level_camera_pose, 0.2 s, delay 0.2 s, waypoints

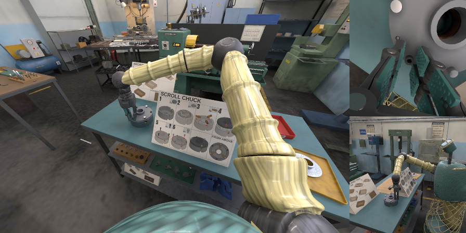R -264 467 557, 0 100 0, 99 0 11, 19. Base. Head -20 40. Camera 555, 0 64 77, 100 0 0
R434617389500600500599500511019 B500500500 E500500

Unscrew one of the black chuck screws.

R434617389500600500572500430019 B500500499
